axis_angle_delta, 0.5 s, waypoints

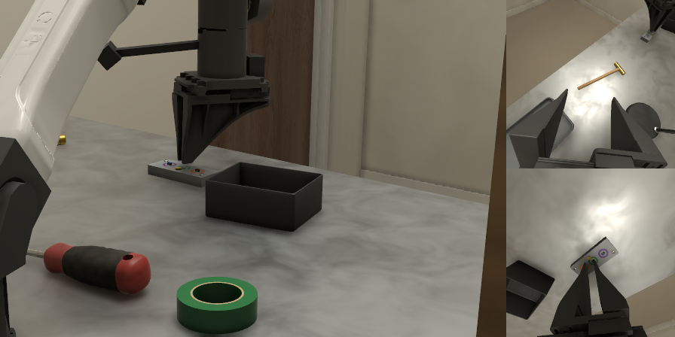R 449 -86 32, -2 0 -100, 38 92 -1, 13. L 369 315 118, 58 -50 -65, -72 -68 -12, 75. Camera -179 -813 291, 69 67 -28, 70 -71 2

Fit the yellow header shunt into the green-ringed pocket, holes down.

right position: -0.1 0.0 -0.7; rotation: -0.35 0.94 0.00 1.0
left position: 0.0 0.0 0.0
